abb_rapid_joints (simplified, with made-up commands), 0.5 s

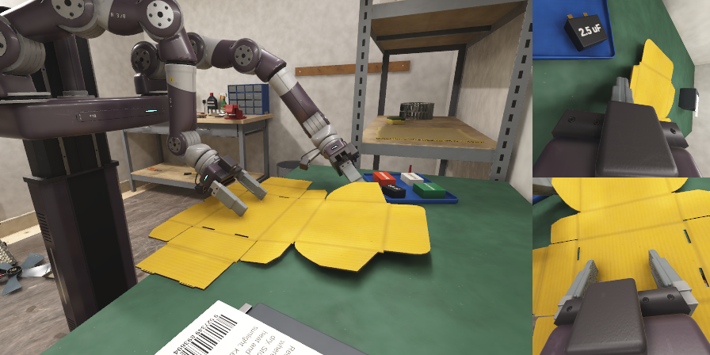R joints -41 64 18 101 37 -58 3, 487 27 881, 82 3 -57, 3 -100 0, 94. L joints 10 83 3 56 -81 -35 97, 713 175 896, 66 -46 -59, -2 -80 60, 0. Torso joints 803. Base. Camera 796 -506 1126, -43 85 -29, 90 44 -2
T_ROB_R: MoveAbsJ [-40.6,64.4,17.8,101.5,37.3,-57.9,2.8], v10, fine, tool0;
T_ROB_R: g_MoveTo 93.6;
T_ROB_L: MoveAbsJ [9.9,83.4,2.8,55.7,-81.4,-35.0,97.4], v10, fine, tool0;
T_ROB_L: g_MoveTo 0.0;
Set_torso [802.7];
Set_base [0.0,0.0,0.0];

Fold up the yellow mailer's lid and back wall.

T_ROB_R: MoveAbsJ [-40.2,65.2,17.5,100.7,37.0,-56.3,2.2], v20, fine, tool0;
T_ROB_L: MoveAbsJ [9.8,84.2,2.3,54.9,-81.9,-34.8,98.1], v10, fine, tool0;
T_ROB_L: g_MoveTo 0.1;
